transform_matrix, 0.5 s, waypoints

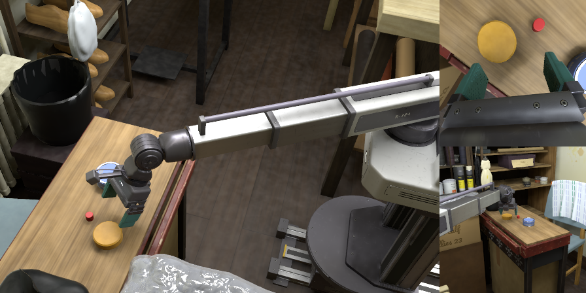R 737 475 803, 32 35 -88, 74 -67 1, 90. Base. Camera 378 1075 1796, 13 -66 -74, -96 -26 6
matrix: 0.589 0.741 0.321 0.737 0.655 -0.671 0.346 0.475 0.472 0.006 -0.881 0.803; gripper: 0.090
base: 0.000 0.000 0.000

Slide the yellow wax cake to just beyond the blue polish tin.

matrix: 0.576 0.771 0.270 0.760 0.696 -0.636 0.332 0.543 0.428 -0.003 -0.904 0.798
base: -0.001 0.000 0.000
